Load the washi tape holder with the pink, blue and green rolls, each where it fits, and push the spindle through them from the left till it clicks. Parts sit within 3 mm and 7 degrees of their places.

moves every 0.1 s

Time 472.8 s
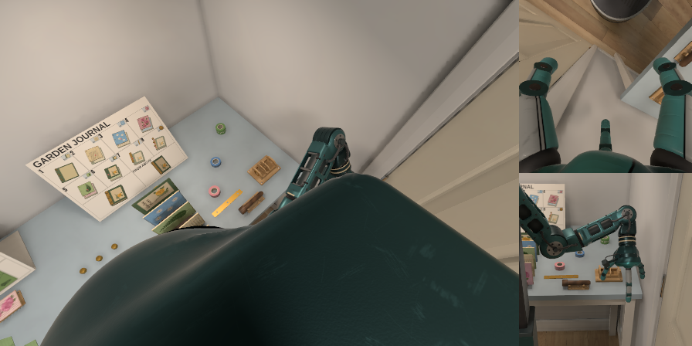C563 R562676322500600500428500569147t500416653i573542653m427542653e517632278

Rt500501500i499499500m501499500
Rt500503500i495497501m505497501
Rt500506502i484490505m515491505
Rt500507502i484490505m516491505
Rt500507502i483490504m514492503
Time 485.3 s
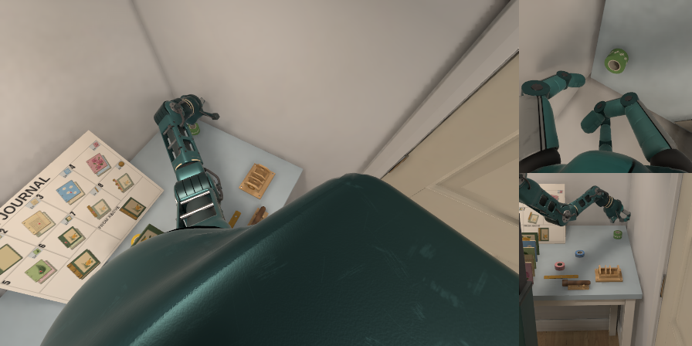C563 R437665396472585545436518426055t500458646i481489599m461522653e470618296

hold
hold
hold
hold
R500502500
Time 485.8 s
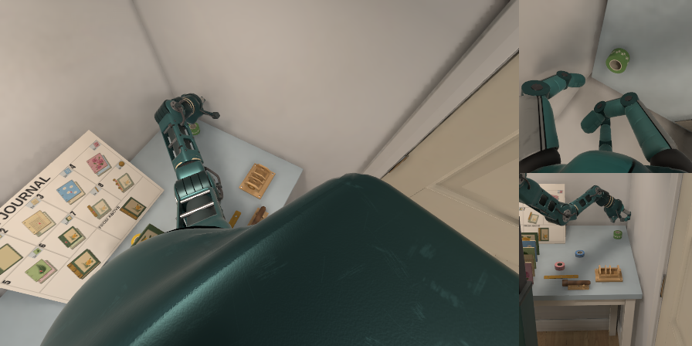C563 R438665396472585545436519426055t500458646i481489599m461522653e470618297

R500508500e500510499
R500517500e500519499
R500523500e500523499
R500522500e500522500
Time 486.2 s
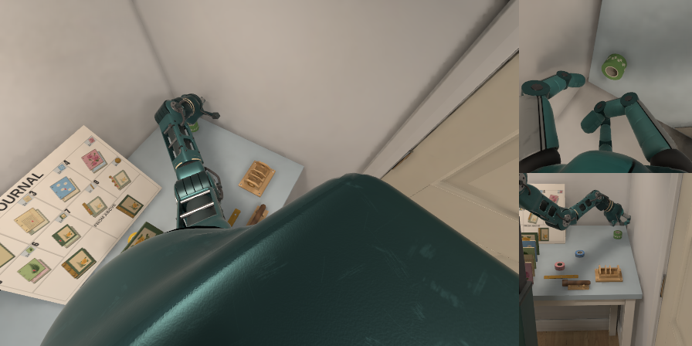C563 R437666396472585545436519426055t500458646i481489599m461522653e470618297

R500519500e500521500
R500513500e500515500
hold
hold
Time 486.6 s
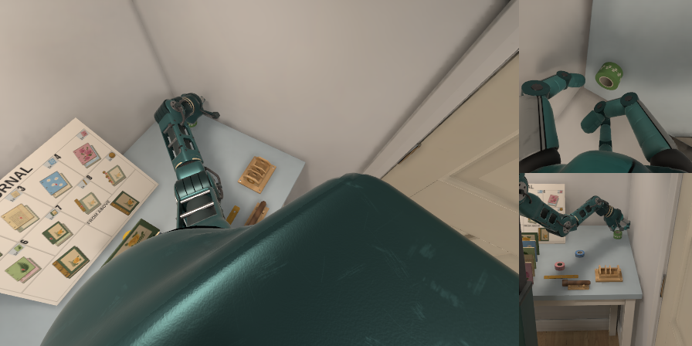C563 R437665396472585546435519426055t500458646i481489599m461522653e470618297

hold
hold
R500509500
R500518499
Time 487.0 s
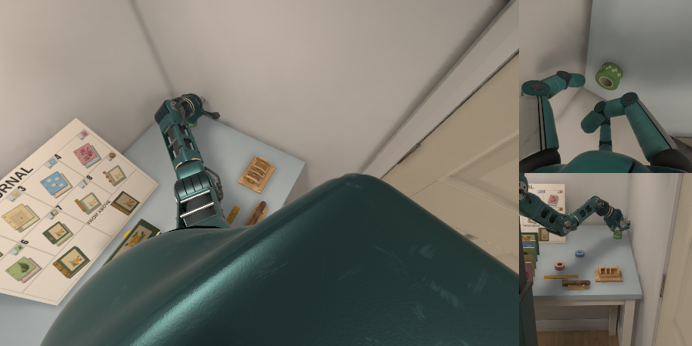C563 R437667396472585545436519426055t500458646i481489599m461522653e470618297

R501521499
R500520499
R500517500501500500500
R500512500
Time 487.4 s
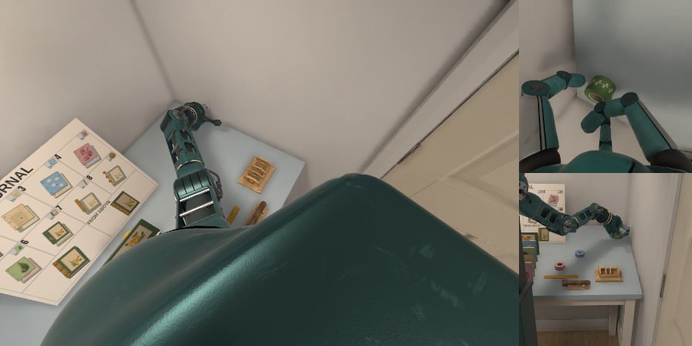C563 R438675396472584546436519426055t500458646i481489599m461522653e469617297

R500506500
hold
hold
Rt500502500m509495500
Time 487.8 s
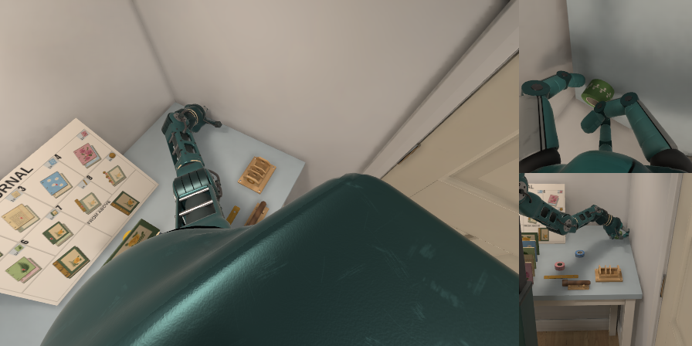C563 R438677396472584546436519426055t500458646i481489599m461522653e469617298

Rt500511498m511494500
Rm511494500
hold
Rt500504498
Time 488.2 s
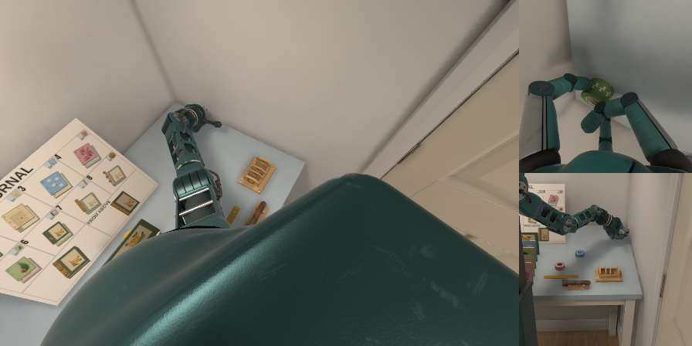C563 R438677396472584546436519426042t500467645i481489599m470517653e469617298

Rt500504497m506496498
Rm509495497
Rt500504497m511494496
Rt500505497m513493496
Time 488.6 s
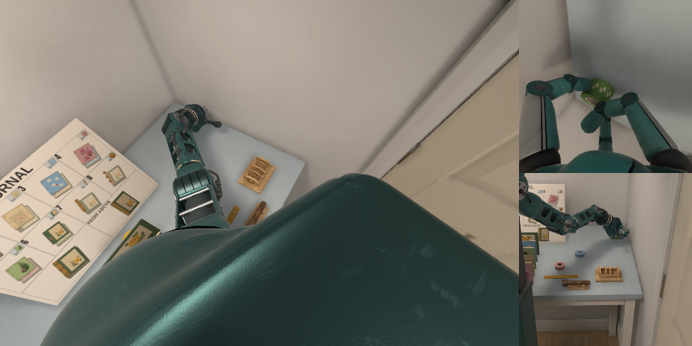C563 R438677396472584546436519426041t500468643i481489599m471516653e469617298

Rt500507496m514492495
Rt500509496
hold
R500498500
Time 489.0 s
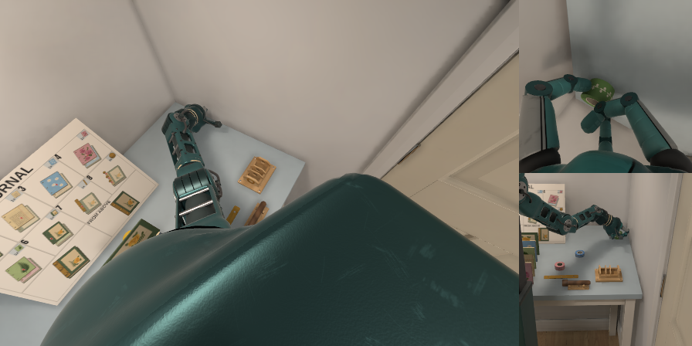C563 R438677396472584546436519426040t500468642i481489599m472516653e469617298

R500488500
R500478500500501502500t500502503m502499500
R498481499500508509500t500504503m503498500
R497490497499515516500t500506502m505497499
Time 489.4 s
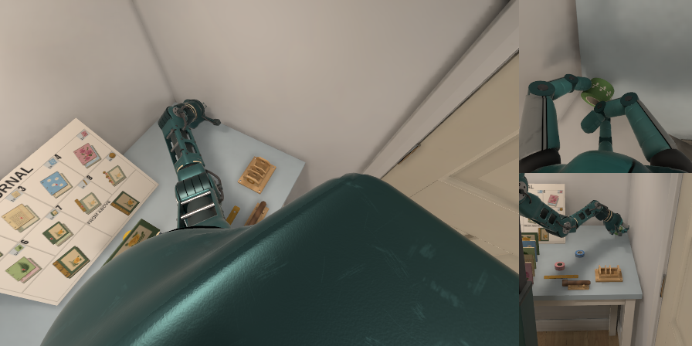C563 R437670396468582548428513432042t500468645i481489599m470517654e470619296

R496494497500520520500t500507499m507496498
R495493497500522522500t500507497m510494497
R495493496500522522500t500503497m512493495
R495494496500522522500
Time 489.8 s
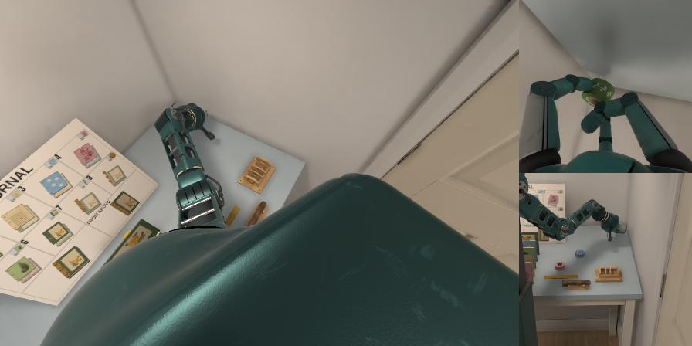C563 R435667394461571559411489455041t500469645i481489599m470517653e470621293

R495493496500522522500
R495493496500522522500
R495493496500522522500
R495492496500522522500
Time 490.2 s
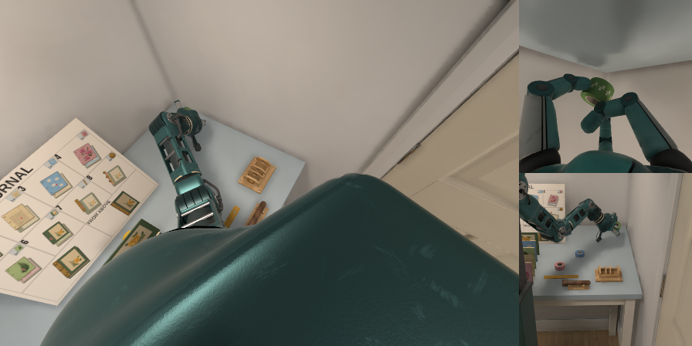C563 R433663393462556574412454490041t500467645i481489599m472516652e470623290

R496492495500522521500
R496493494500522521500
R497492494500523522500
R497492495500523522500
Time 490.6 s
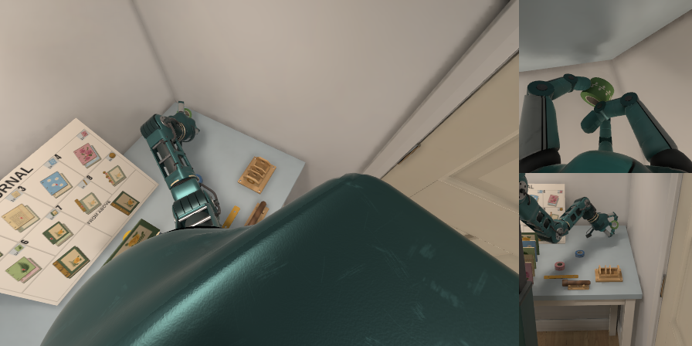C563 R432659391474545585433428517041t500467645i481489599m472516652e468625288

R497492495500522522500
R499492494500522522500
R499491493500522522500
R499491493499522521500
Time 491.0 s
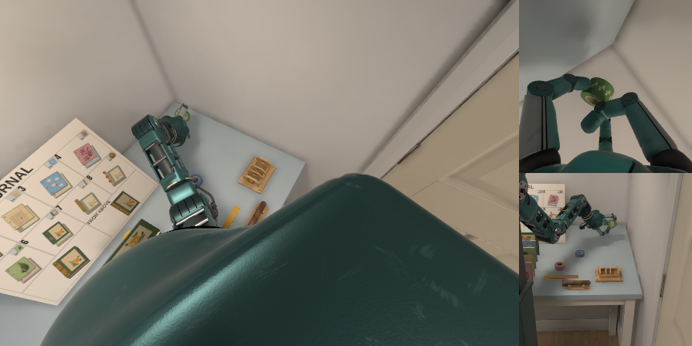C563 R431656388490539591469411534041t500467645i481489599m472516652e467625286

R500492493499523521500
R501492494499523521500
R501491493499522521500
R501491493499523522500
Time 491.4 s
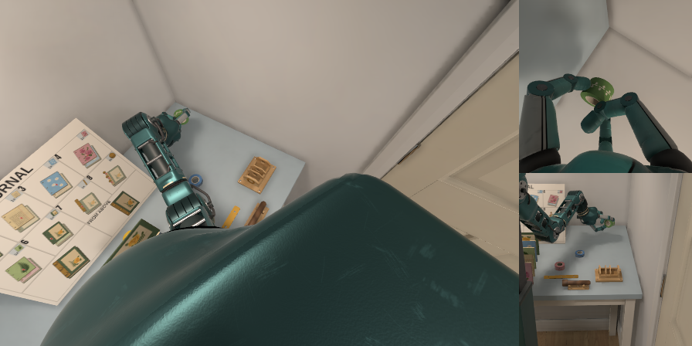C563 R432652385509541591512409540041t500467645i481489599m472516652e465625286

R502491492499523522500
R503491492499523521500
R503492492499523521500
R503492492498522521500
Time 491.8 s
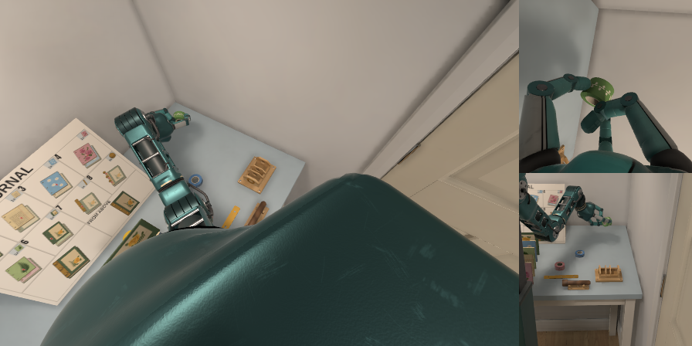C563 R433649382524547585548418531041t500467645i481489599m472516652e464624286

R503492492498522521500
R504492492498522520500
R503494493498518517500
R503496495499513512500
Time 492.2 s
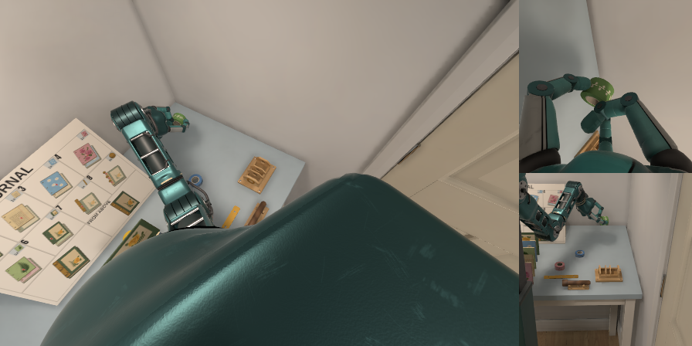C563 R435646378533558574577438514041t500467645i481489599m472516652e464624286

R502498497500507506500
R500500499500503502500
hold
R500500500
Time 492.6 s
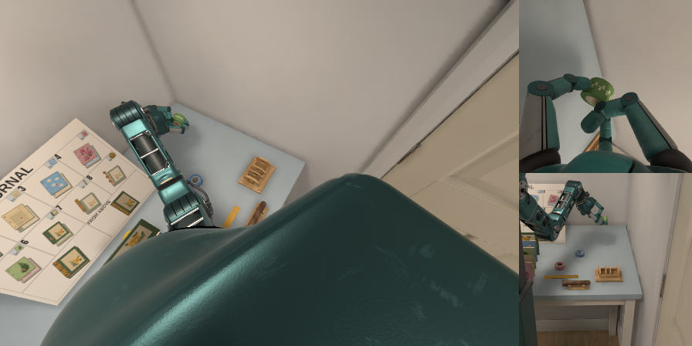C563 R435646377535561571581443508041t500467645i481489599m472516652e464624286

B499500499
B492500491
B478500475
R503498499 B463501459
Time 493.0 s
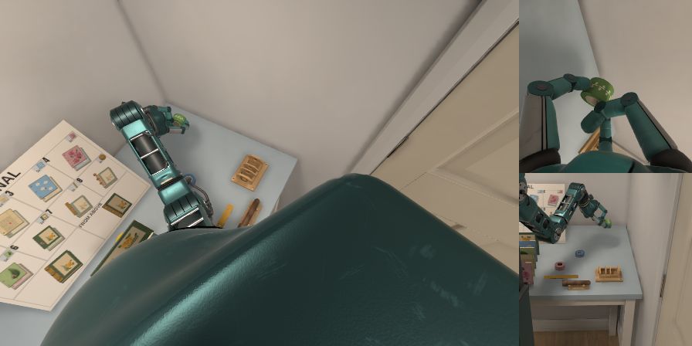C563 R436647376536560571581442509041t500467645i481489599m472516652e464624285

R506496498 B452502448
B446503441
B446503441
B451502447
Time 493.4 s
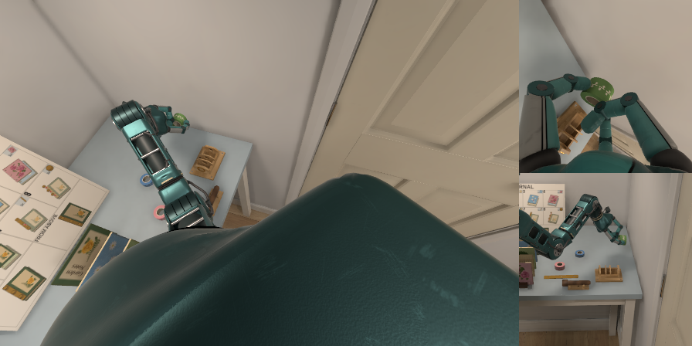C563 R435645377535561571582443508041t500467645i481489599m472516652e463624287

B461501459
B476501473
R497502501 B491500488
R496503502
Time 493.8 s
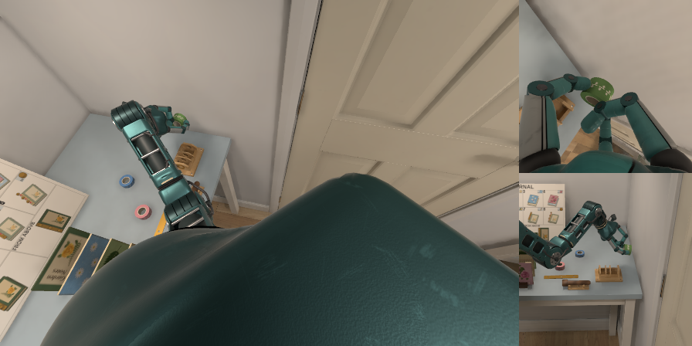C563 R435645377535560572582443509041t500467645i481489599m472516652e464624287

R495503502
hold
hold
R503498497 B500500500
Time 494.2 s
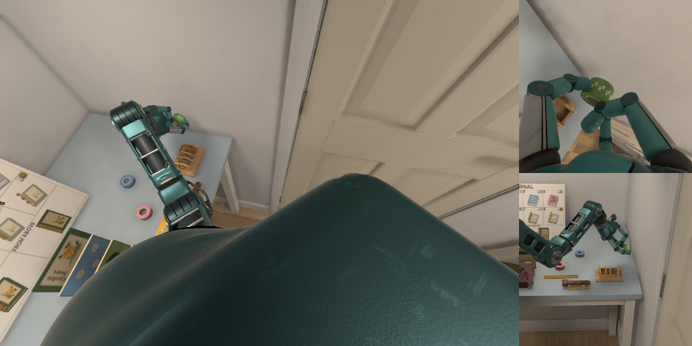C563 R435646377535560571581442509041t500467645i481489599m472516652e465624286

R504500489503501503500
R506503479507502505500
R509507470510503507500
R512510466511503508500
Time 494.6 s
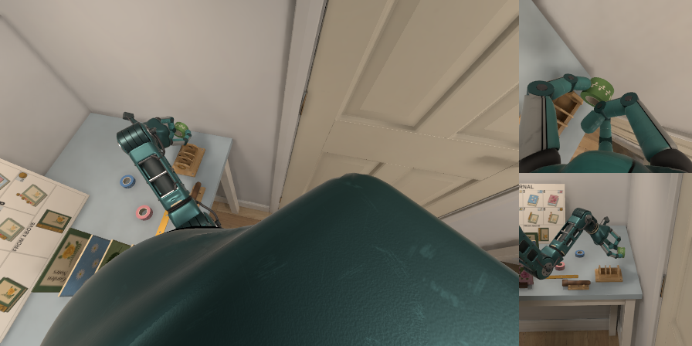C563 R439648367532555577586449500041t500467645i481489599m472516652e470632276

R510515476508502506500
R505517490
R501515498501500501500
R499510501
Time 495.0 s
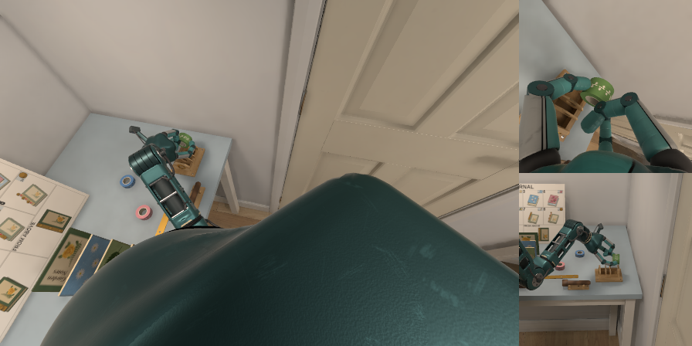C563 R440653362531552579588453496041t500467645i481489599m472516652e476637267

R499505501
R500502499
hold
hold
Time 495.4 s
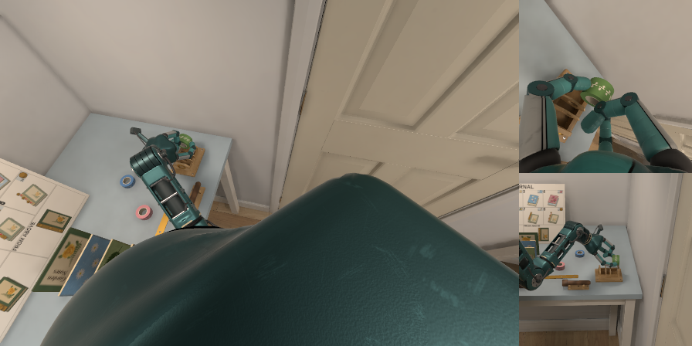C563 R440655363531552579588454496041t500467645i481489599m472516652e476638266

hold
hold
hold
R500503498501498499500
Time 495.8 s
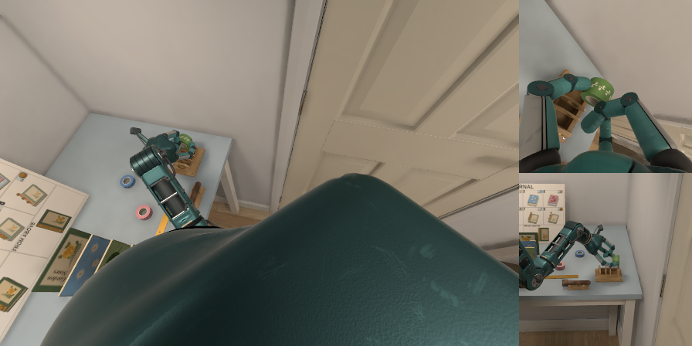C563 R440655362531552580588453497041t500467645i481489599m472516652e476638266

R500506496502496499500
R500507496501497499500
R500505499
R500505500
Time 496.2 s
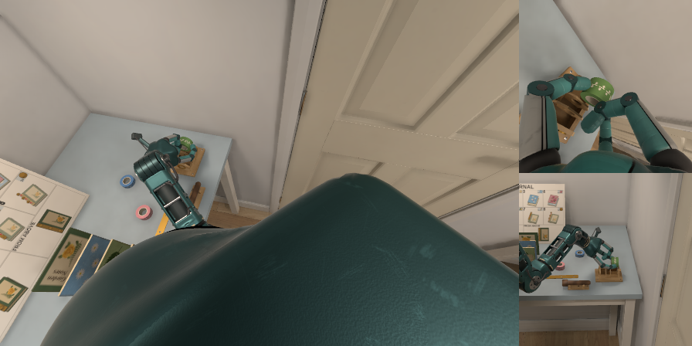C563 R440658361529551581588452499041t500467645i481489599m472516652e478639264

R500505500
R500503500
hold
hold
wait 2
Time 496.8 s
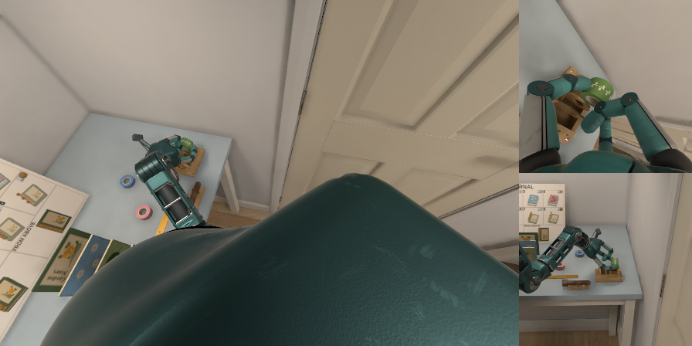C563 R440659361529551581588452499041t500467645i481489599m472516652e478639264

R500508500
R500517500
R500517500
R500512500
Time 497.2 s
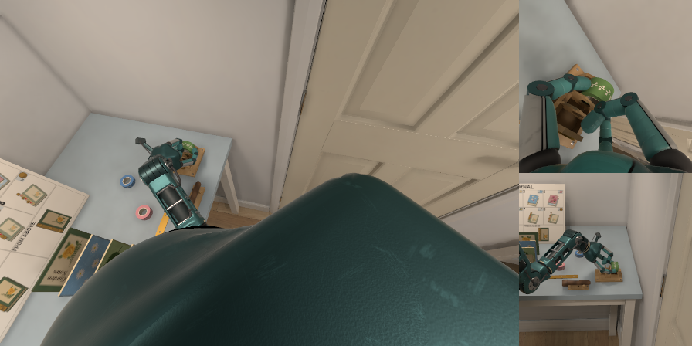C563 R440663361529551581588452499041t500467645i481489599m472516652e479639263

R500507499500499501500
hold
hold
R500500500
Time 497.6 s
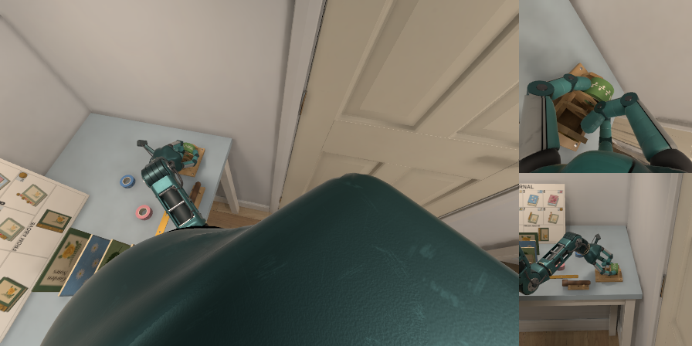C563 R440666361528551581588453500041t500467645i481489599m472516652e479640262

Rt500489501m490506500
Rt500479503m489506500
Rt500480502m488507500
Rt500491501m490506500
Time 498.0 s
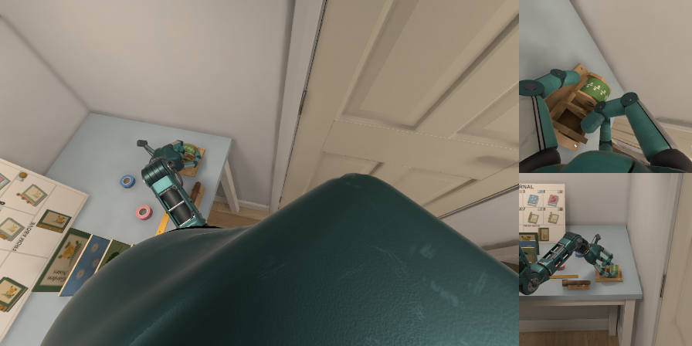C563 R440666361528551581588453500059t500449647i481489599m463521652e479640262

Rt500504500m497502500
Rt500509500m500500501
Rt500508500
Rt500506499m502499500
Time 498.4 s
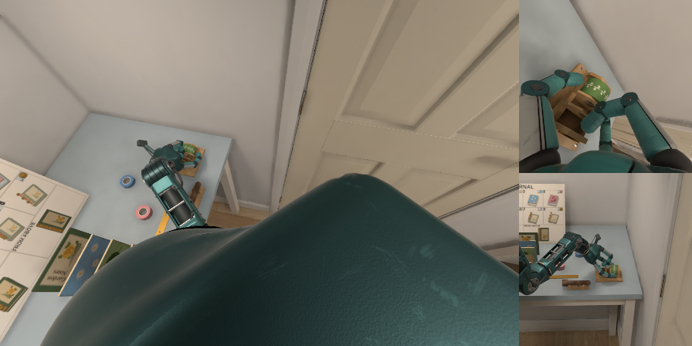C563 R440666361528551581588453500057t500456647i481489599m460523653e479639262

Rt500504498
hold
hold
R500487500
R499474500499501500500
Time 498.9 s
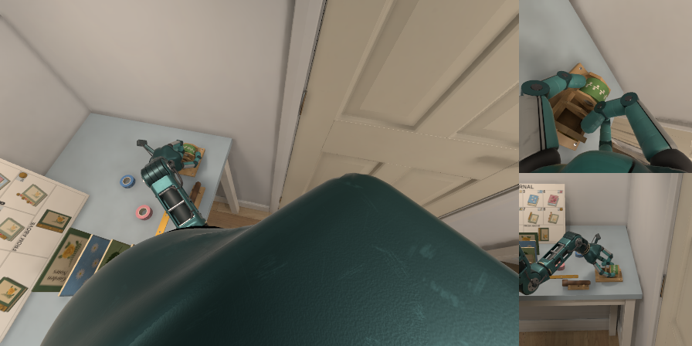C563 R440664361528551581588453500054t500459645i481489599m461522652e479639263

R496468500495504504500
R492469500489507509500t500499501
R485475497483509514500
R477482494480511517500
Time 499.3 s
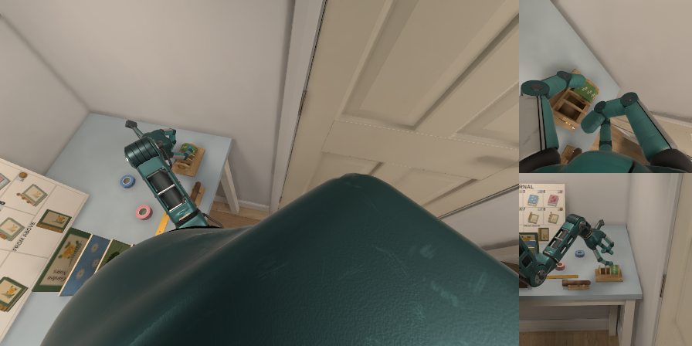C563 R436651360527566570593464498055t500458646i481489599m461522652e473635271

R472490491478511518500
R470495488477511518500
R468499486477511518500
R467502484477510518500
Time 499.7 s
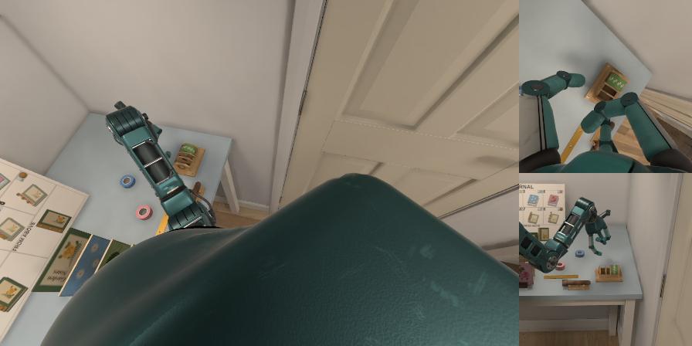C563 R423650354515591539599489490055t500458646i481489599m461522652e466627283

R466505483477510518500
R466507483478510518500
R467509483477511518500
R469510483477511517500
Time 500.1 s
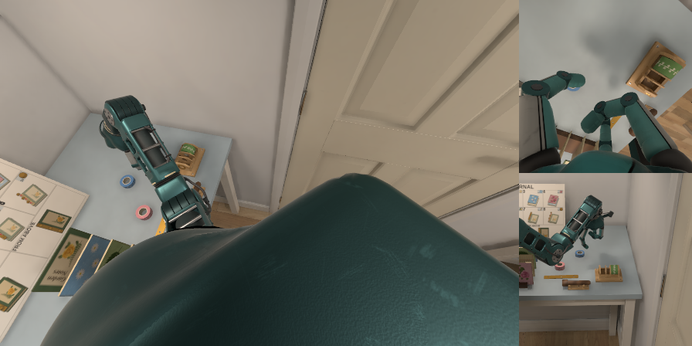C563 R407653345492600504596509474055t500458646i481489599m461522652e463622288

R471512484477511517500
R474514485477511517500
R479517486478511515500
R484520488480511513500
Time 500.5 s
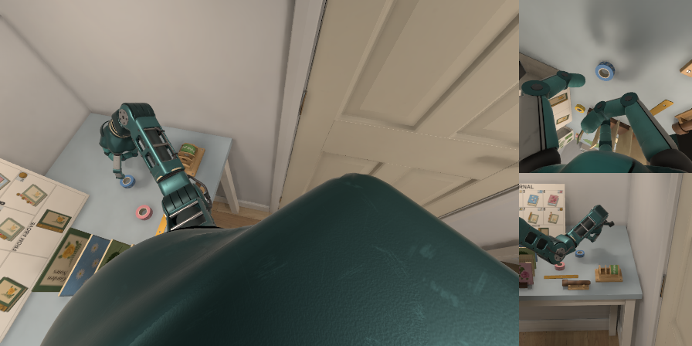C563 R395659338468591474587518454055t500458646i481489599m461522652e464621290

R492522493488508509500
R498520498495504504500
R500513500
hold
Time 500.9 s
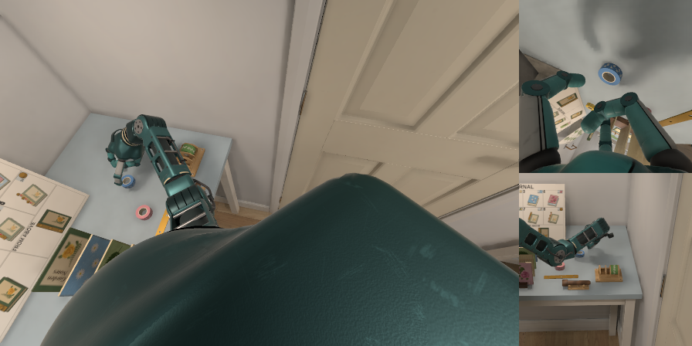C563 R392666336458584466582518445055t500458646i481489599m461522652e466622290

hold
R500500499
hold
hold
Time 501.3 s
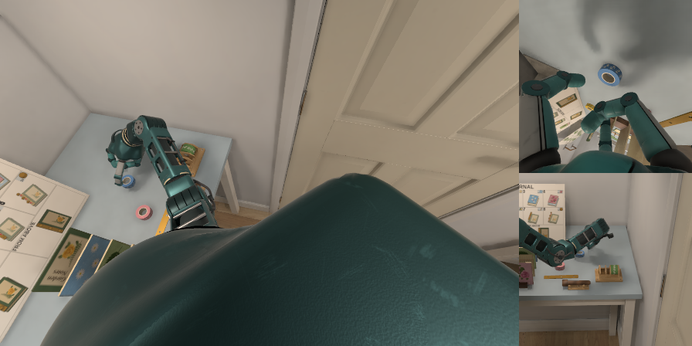C563 R392666336458584466582518445055t500458646i481489599m461522652e466622289

R500509500
R501519500
R501523500
R500522500
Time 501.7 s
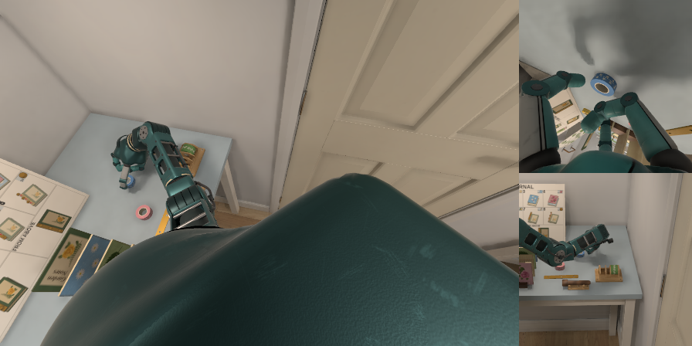C563 R393674336458584466582518445055t500458646i481489599m461522652e466622289

R500518500
R500512500
R500506500
hold
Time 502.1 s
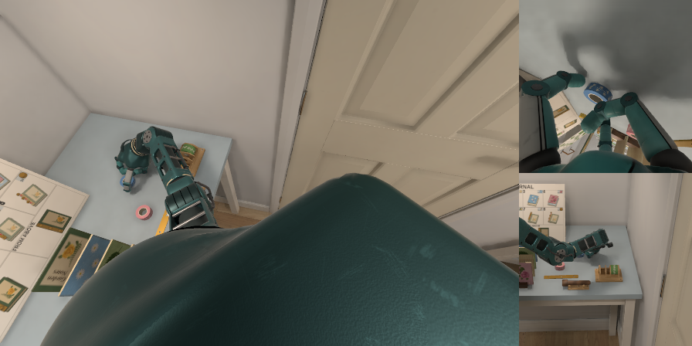C563 R393679336458584466582518445055t500458646i481489599m461522652e465621290

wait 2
Rt500511498m510494500
hold
Rm510494500
hold
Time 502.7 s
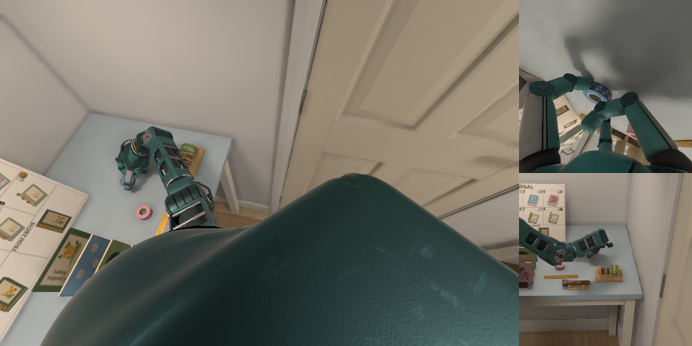C563 R393679336458584466582518445043t500467645i481489599m469518652e465621290

Rt500503498m506496500
Rt500503497m509495499
Rt500502497m511493498
Rt500503497m513493497
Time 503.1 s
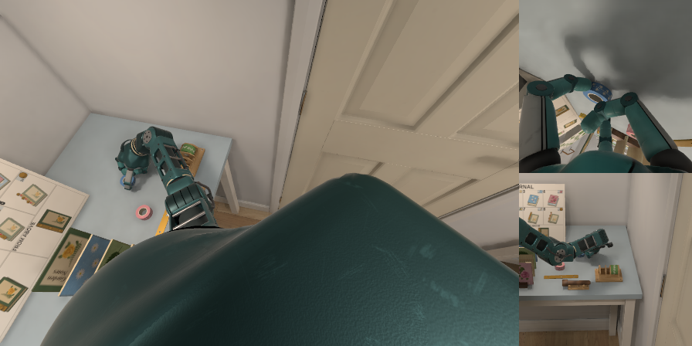C563 R392679336458584466582518445041t500468643i481489599m471517653e465621290

Rt500505497m513492496
Rt500508496m513492495
hold
hold
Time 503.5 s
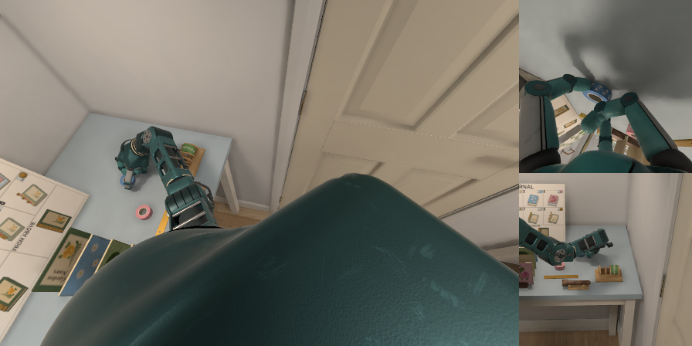C563 R392679336458584466582518445040t500467642i481489599m472516653e465621290

R500489501501499500500
R501476501502498499500t500503503m501499498
R505472505509495494500t500505503
R512474508517490489500t500508502m502499497
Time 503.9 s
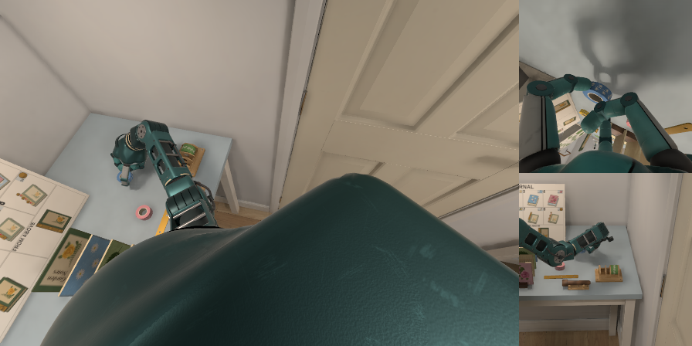C563 R394671337463588470584519450041t500468645i481489599m471517653e465622289

R518474511522488486500t500509499m505497497
R524475514524488484500t500508497m509495497
R528477515524489482500t500502497m513492497
R531478515524489482500
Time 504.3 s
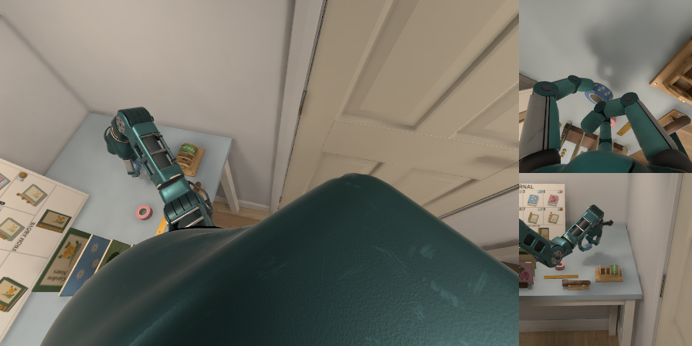C563 R404660343488599500595512471041t500471645i481489599m469518652e464624286

R533480514524490482500
R533481513524490481500
R534483512523490480500
R534485511523491480500
